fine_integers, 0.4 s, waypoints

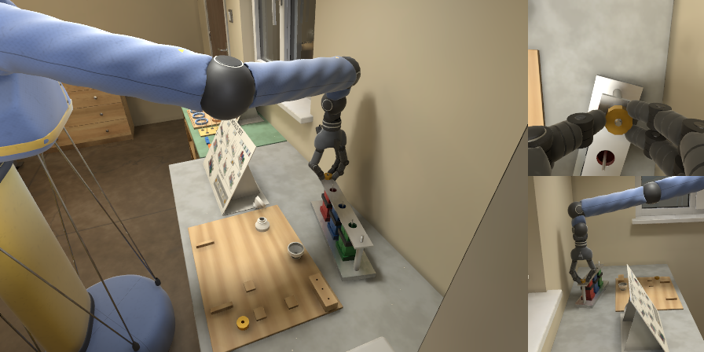R 959 -252 898, 0 -1 -100, 100 -3 0, 21, tips 0 -22 176, 15 21 177, -15 21 178. Base. Camera 462 -1011 1471, 27 79 -54, 94 -34 -4
95947,-25161,89792,22517,21805,-22,2094,0,-2225,17609,1517,2101,17739,-1517,2136,17830,0,0,0

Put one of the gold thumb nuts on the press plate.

96066,-24960,89709,27810,14444,-66,652,0,-2121,17608,1517,2009,17743,-1517,2039,17831,3,2,0
